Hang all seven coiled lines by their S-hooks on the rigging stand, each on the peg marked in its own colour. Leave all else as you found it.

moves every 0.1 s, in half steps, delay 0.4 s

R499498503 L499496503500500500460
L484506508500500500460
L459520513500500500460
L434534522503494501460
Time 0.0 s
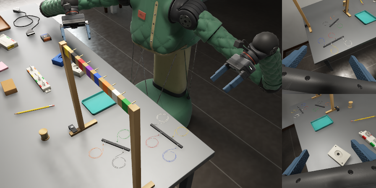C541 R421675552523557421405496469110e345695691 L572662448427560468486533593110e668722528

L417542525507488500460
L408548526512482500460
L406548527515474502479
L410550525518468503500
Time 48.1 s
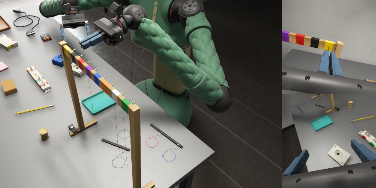C541 R421675552523557421405496469110e345695691 L453616444423514438438500578005e584696468

hold
hold
hold
hold
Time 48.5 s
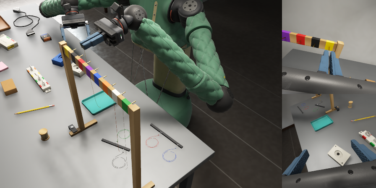C541 R421675552523558422405496469110e345695691 L453617444423514438438500578005e585696468

hold
hold
hold
hold
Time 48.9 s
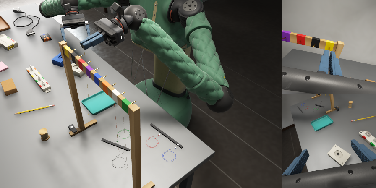C541 R421675552523558422405496469110e345695691 L453616444423515438438500578005e585696468

hold
hold
hold
hold
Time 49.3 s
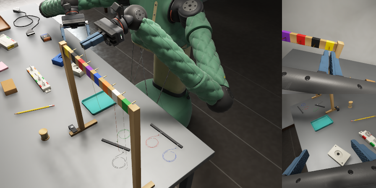C541 R421675552523558422405496469110e345695691 L453616444423514438438500578005e585696468

hold
hold
hold
hold
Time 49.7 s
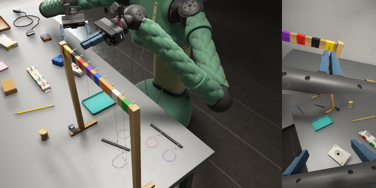C541 R421675552523558422405496469110e345695691 L453616444423514438438500578005e585696468

hold
hold
hold
hold
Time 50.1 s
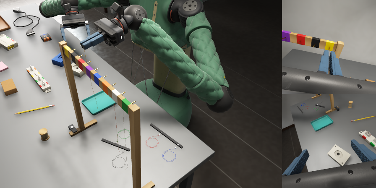C541 R421675552523558422405496469110e345695691 L453616444423514438438500578005e585696468

hold
hold
hold
hold
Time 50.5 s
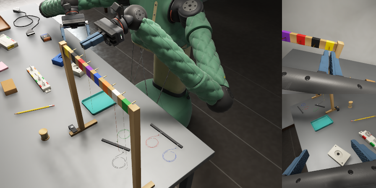C541 R421675552523558422405496469110e345695691 L453616444423514438438500578005e585696468

hold
hold
hold
hold
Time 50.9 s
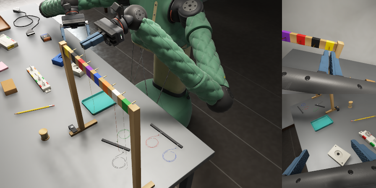C541 R421675552523558422405496469110e345695691 L453616444423514438438500578005e585696468

L494498494
L485500488
L482500485
L483500487
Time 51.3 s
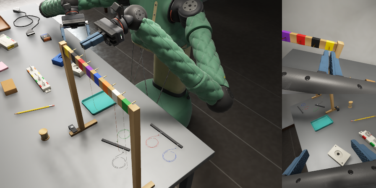C541 R421675552523558422405496469110e345695691 L453616444423514438438500578005e585696468

L487500490
L490500492e490502499
L495498496
hold
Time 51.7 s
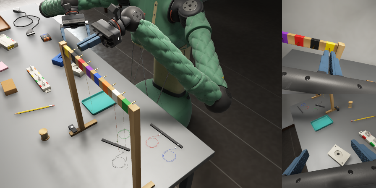C541 R421675552523558422405496469110e345695691 L450617442423515439438500578005e583696468

hold
hold
L501498502
hold
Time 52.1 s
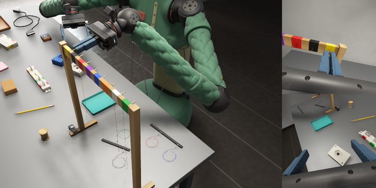C541 R421675552523558422405496469110e345695691 L448617439422515439438500578005e581696467

hold
hold
hold
hold
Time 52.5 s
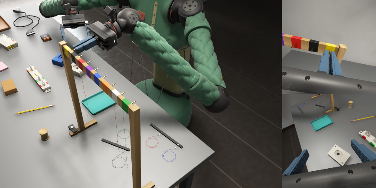C541 R421675552523557421405496469110e345695691 L448617439423514438438500578005e581696467

hold
hold
hold
hold
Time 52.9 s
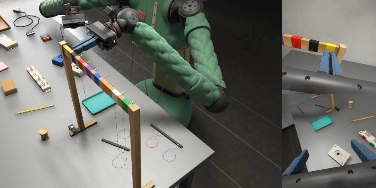C541 R421675552523558421405496469110e345695691 L448618439423514438438500578005e581696467

hold
hold
hold
hold
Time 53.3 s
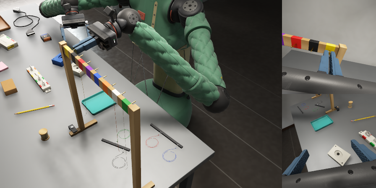C541 R421675552523558422405496469110e345695691 L448618439423514438438500578005e581696467

hold
hold
hold
hold
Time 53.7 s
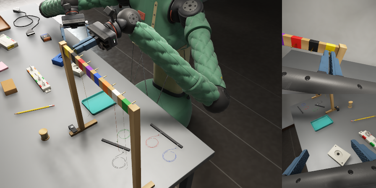C541 R421675552523558422405496469110e345695691 L448618439423514438438500578005e581696467

hold
hold
hold
L501496502500500500513
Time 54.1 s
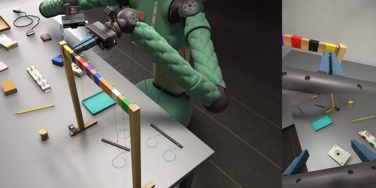C541 R421675552523558422405496469110e345695691 L448618439423514438438500578005e581696467

hold
hold
hold
L506496506
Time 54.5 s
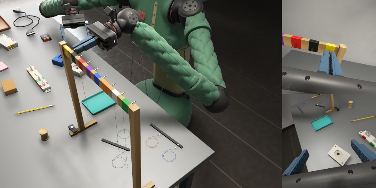C541 R421675552523558422405496469110e345695691 L448618439423515438438500578005e581696467

L522496517497500495500
L541496529491500489500
L549502526486502481500
L546514518482504471500
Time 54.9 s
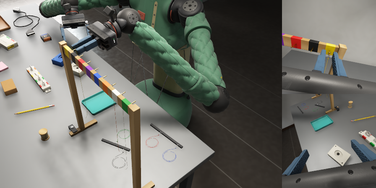C541 R421675552523558422405496469110e345695691 L448618439423515438438500578018e581696467

L537526503480504468500
L527534495480504468500
L521540489480506468500
L519540486480506468500
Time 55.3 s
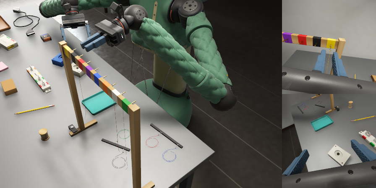C541 R421675552523557421405496469110e345695691 L456618444424518438439513578018e588693468

L519538486481506469500
L519538486481508469500
L519538486482508467500
L519538486482508467500
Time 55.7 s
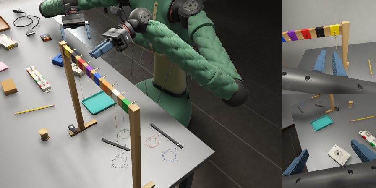C541 R421675552523558422405496469110e345695691 L461626442427526437448538576018e599688469

L518538487483510468500
L519538486483510468500
L518536487483510468500
L518536487483512468500
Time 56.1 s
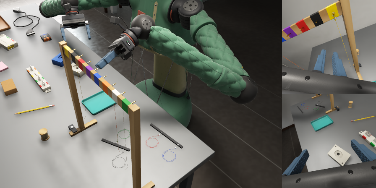C541 R421675552523558422405496469110e345695691 L465635439431535436463559572018e608685470

L518538487485514467500
L518538487486514469500
L518538487486512469500e514488503
L516538488485514467500
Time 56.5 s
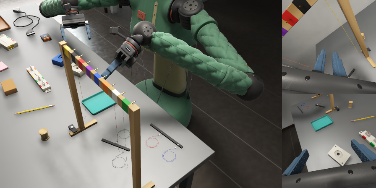C541 R421675552523558422405496469110e345695691 L468643436435541436482573566018e613682472

L515536486485516467500
L515536486487514471500
L516536488487514471500
L516538488486518469500
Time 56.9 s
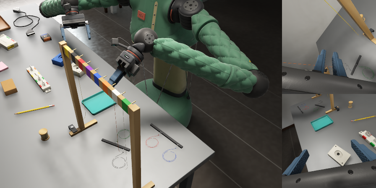C541 R421675552523558422405496469110e345695691 L472653432440550438509582557018e619680473

L516536488487518468500
L515538486488518470500
L513536487488518470500
L515536486488518470500
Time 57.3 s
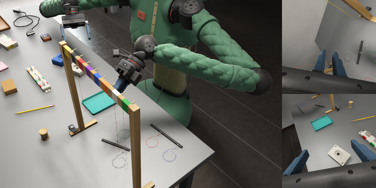C541 R421675552523558422405496469110e345695690 L476661429445556438534582545018e622678474

L514534489489518471500
L514536489491520470500
L512536488491520470500
L510538489491520470500
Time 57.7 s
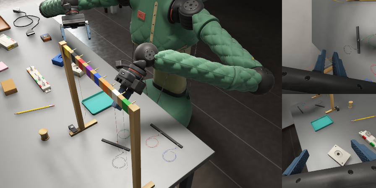C541 R421675552523558422405496469110e345695690 L478669426450562440555576533018e624677475

L510538489492520472500
L509538488492522472500
L509538488492522472500
L507538489492522472500
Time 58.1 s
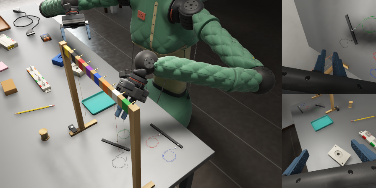C541 R421675552523558422405496469110e345695690 L482679422456569443577562517018e625677475

L505538490494522471500
L505538490495522473500
L504540491495524473500
L504540491496524474500
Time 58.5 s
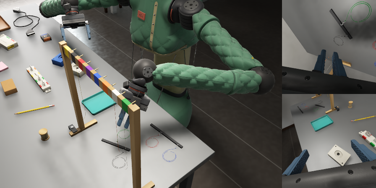C541 R421675552523558422405496469110e345695690 L483687419462574445588548502018e624677475

L501540490496524474500
L498540489496522474500
L498538492497522476500e475500490
L496536493498522478500e476504491
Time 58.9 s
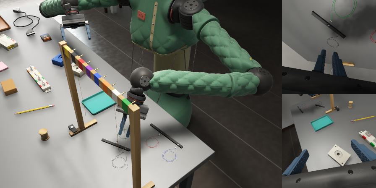C541 R421675552523558422405496469110e345695690 L484697416469579448595526483018e622677474

L496530493497518480500e473506491
L495526496499514487500
L498514497499508494500
L500502500499502498500
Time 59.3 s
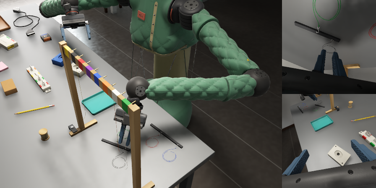C541 R421675552523558422405496469110e345695690 L484706414475583451594508466018e619678473

hold
hold
hold
L499496503
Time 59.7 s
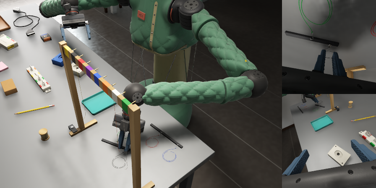C541 R421675552523558422405496469110e345695691 L483712412478585452591500458018e617678472

L498494504
L496494505
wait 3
L499508498500500500497
L498520497
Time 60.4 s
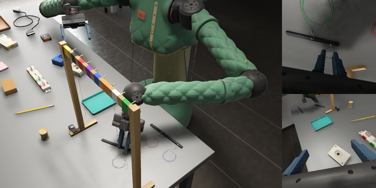C541 R421675552523558422405496469110e345695691 L483711413478585452591500458018e616678472

L498522497500500500497
L499514498
L499506503
hold
hold
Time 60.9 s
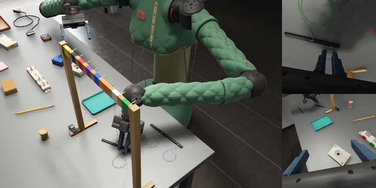C541 R421675552523558422405496469110e345695691 L483714412478585452591500458015e616679472

hold
L501496502500500500503
L502494503
L502496503
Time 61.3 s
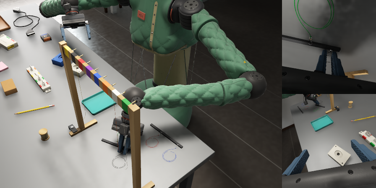C541 R421675552523558422405496469110e345695691 L482716412478585452591500458013e616680472

L501498502500500500497
hold
L499498503
hold
hold
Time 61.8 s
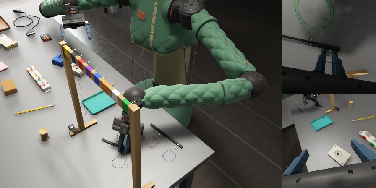C541 R421675552523558422405496469110e345695691 L483716412478585452591500458016e616680472

hold
hold
L499498503500500500497
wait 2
L501498502500500500497
hold
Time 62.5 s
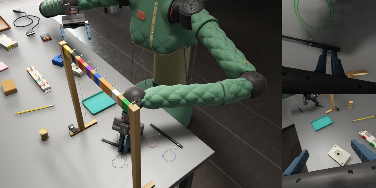C541 R421675552523558422405496469110e345695691 L483716412478585452591500458013e616680472

L501498502500500500497
hold
hold
L499484503501498502507
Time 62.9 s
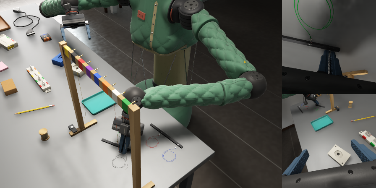C541 R421675552523558422405496469110e345695691 L483716412478585452591500458005e616680472

L502462503501492506500
L503440505501482513500
L503430505502474518500
L503430505503472520500
L505428504505470523500
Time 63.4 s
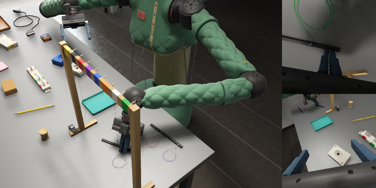C541 R421675552523558422405496469110e345695691 L483715412478585452591501459005e616680472

L507430503503470524500
L507428503503470524500
L506432506505470523500
L504430507506470525500
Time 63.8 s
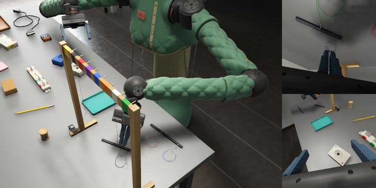C541 R421675552523558422405496469110e345695691 L483702413476583450596512475005e617677472

L504432507503472524500
L506430506503472524500
L506430506506472525500
L504432507507472526500
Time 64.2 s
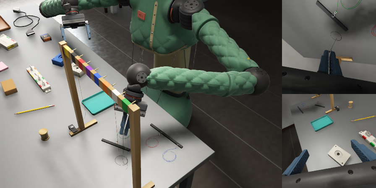C541 R421675552523558422405496469110e345695691 L485688413473580447595530497005e618675472

L503432505506472525500
L504430507506472525500
L502430508505472527500e487488494
L502434508505472527500
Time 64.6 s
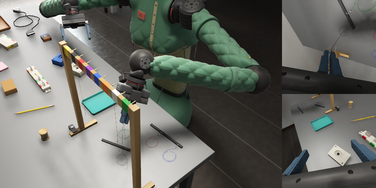C541 R421675552523558422405496469110e345695691 L486674414470577444587546518005e618673472

L502434508507474526500
L501432509507474526500
L500434512507474526500
L498434513507474526500
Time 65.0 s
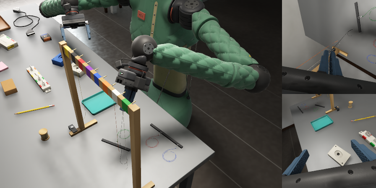C541 R421675552523558422405496469110e345695690 L486660415468574441570561537005e617671472

L498434513507474526500
L496434512508476528500
L493436516508476528500
L490436518508476528500
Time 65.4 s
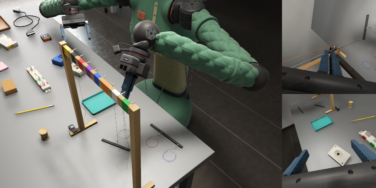C541 R421675552523558422405496469110e345695690 L487647416465570438548570553005e614668471

L485436521508476528500
L481438526508476528500
L473446533509476530500
L465460538509478530500
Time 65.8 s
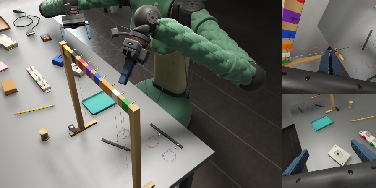C541 R421675552523558422405496469110e345695690 L486633419463567436523574564005e610666469

L457476541508478528500
L450490545508478528500
L446498545509478530500
L443500537509478530500
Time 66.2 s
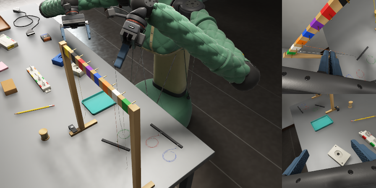C541 R421675552523558422405496469110e345695690 L483622423461564433498572569005e602664467

L447502521510482527500
L454504502507486519500
L470502493504492514500
hold
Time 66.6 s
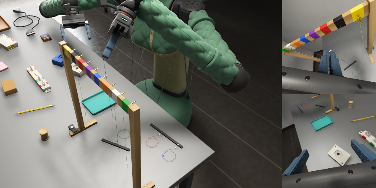C541 R421675552523558422405496469110e345695690 L471619432459559430469563571005e591665465

L500496500
L501496502500500500500
hold
hold
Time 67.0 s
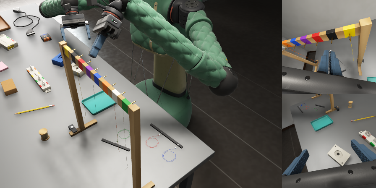C541 R421675552523558422405496469110e345695690 L462620433458556429452553570005e582668463

hold
hold
hold
hold
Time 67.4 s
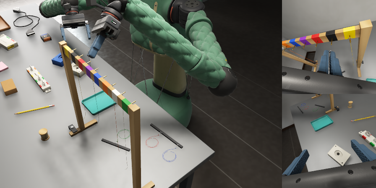C541 R421675552523557421405496469110e345695691 L461620433457556429452552570005e581668463

hold
hold
hold
hold
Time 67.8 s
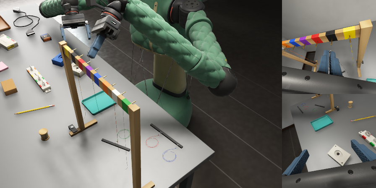C541 R421675552523558421405496469110e345695691 L461620433457556429452552570005e581668463

hold
hold
hold
hold
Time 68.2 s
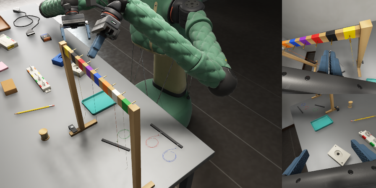C541 R421675552523558421405496469110e345695691 L461620433457556429452552570005e581668463

hold
hold
hold
hold
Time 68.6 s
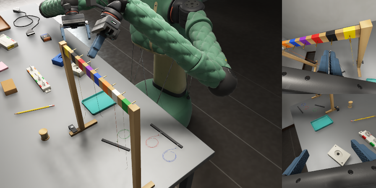C541 R421675552523558421405496469110e345695691 L461620433457556429452552570005e581668463

hold
hold
hold
hold
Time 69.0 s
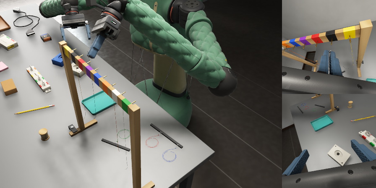C541 R421675552523558421405496469110e345695691 L461620433457556429452552570005e581668463

hold
hold
hold
hold
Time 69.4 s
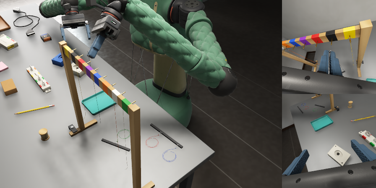C541 R421675552523558421405496469110e345695691 L461620433457556429452552570005e581668463

hold
hold
hold
hold
